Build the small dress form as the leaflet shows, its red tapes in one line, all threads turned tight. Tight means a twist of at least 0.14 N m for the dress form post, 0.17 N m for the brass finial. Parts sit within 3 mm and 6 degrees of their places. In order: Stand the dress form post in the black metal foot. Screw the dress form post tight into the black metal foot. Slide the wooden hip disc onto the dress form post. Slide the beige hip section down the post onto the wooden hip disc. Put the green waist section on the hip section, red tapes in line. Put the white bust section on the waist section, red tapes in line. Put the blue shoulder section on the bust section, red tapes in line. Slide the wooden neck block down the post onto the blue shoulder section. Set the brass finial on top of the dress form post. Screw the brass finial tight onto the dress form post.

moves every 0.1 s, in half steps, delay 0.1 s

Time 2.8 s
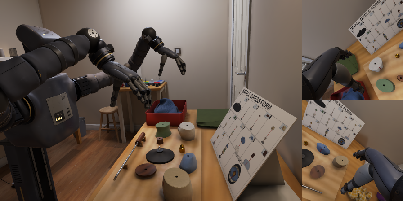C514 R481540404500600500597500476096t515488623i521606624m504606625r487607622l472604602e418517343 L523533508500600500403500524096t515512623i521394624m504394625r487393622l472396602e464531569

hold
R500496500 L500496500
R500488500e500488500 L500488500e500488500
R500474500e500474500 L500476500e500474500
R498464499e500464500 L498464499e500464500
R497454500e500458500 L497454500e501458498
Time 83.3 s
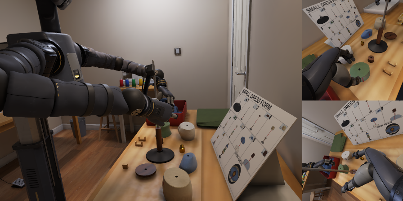C514 R503552430488517598587550502096t515491624i524603625m506603626r490540566l478539559e431511330 L509582514470590468427500569050t515486624i523421625m506421625r490460566l479461560e444521592

R540484497565552581500
R541494488567552585500
R542506481569554589500
R540522477569554591500
R535536474571556593500
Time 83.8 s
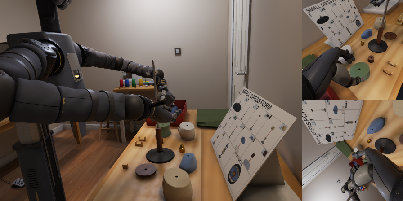C514 R518547427552467579522594525096t515491624i524603625m506603626r490540566l478539559e433514331 L509582514470590468427500569050t515486624i523421625m506421625r490460566l479461560e444521592

R526548469572556594500
R514560471571556595500
R503568472569558594500e505512504
R492574477566558592500e505512504
R480576483565558591500
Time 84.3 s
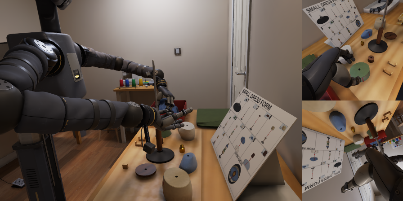C514 R524562417597498526480560577096t515491624i524603625m506603626r490540566l478539559e433519332 L509582514470590468427500569050t515486624i523421625m506421625r490460566l479461560e444521592

R468576489561558588500
R458574493557558585500
R450568500553556582500
R448558506549554579500
R446552509542552574500
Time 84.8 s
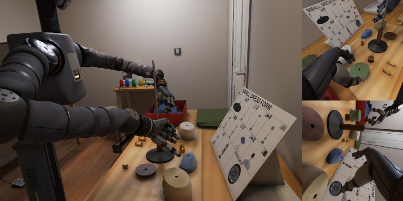C514 R514586413571570495509497600096t515491624i524603625m506603626r490540566l478539559e433523333 L509582514470590468427500569050t515486624i523421625m506421625r490460566l479461560e444521592

R446544512537548568500
R446534515533544562500e503504502
R451526516528540556500
R456520515523536550500
R460518513518532543500
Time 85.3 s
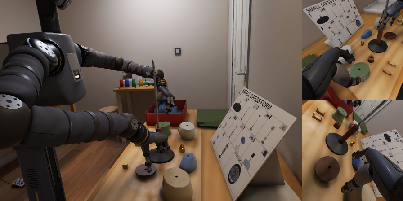C514 R496599418511599508562487578096t515491624i524603625m506603626r490540566l478539559e434526334 L509582514470590468427500569050t515486624i523421625m506421625r490460566l479461560e444521592

R466512512515526536500
R474508511511520528500
R482504507507514520500
R489502504505508514500
hold
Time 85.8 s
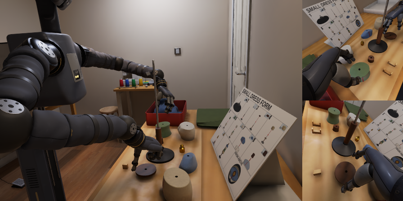C514 R487601421485597520578499562096t515491624i524603625m506603626r490540566l478539559e433527334 L509582514470590468427500569050t515486624i523421625m506421625r490460566l479461560e444521592

hold
R500504500
R500520500500502500500
R502536501
R502538501
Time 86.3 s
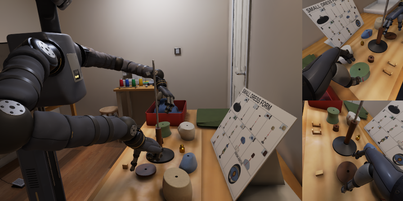C514 R487603421484597521579500561096t515491624i524603625m506603626r490540566l478539559e433528334 L509582514470590468427500569050t515486624i523421625m506421625r490460566l479461560e444521592

R500532500498500499500
R500518500
hold
hold
Rt500505501i500497500m500497500
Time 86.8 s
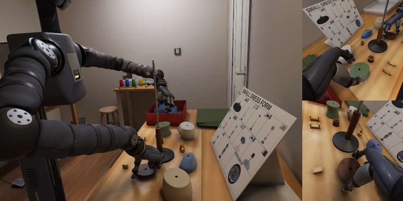C514 R487610422484597520579500561096t515491624i524603625m506603626r490540566l478539559e434532336 L509582514470590468427500569050t515486624i523421625m506421625r490460566l479461560e444521592

Rt500513501i500490500m500489500
Rt500512500m500489499
Rt500509500i500494499m500489500
Rt500497499i500504499m500495500
Rt500501500i500501500m500499500
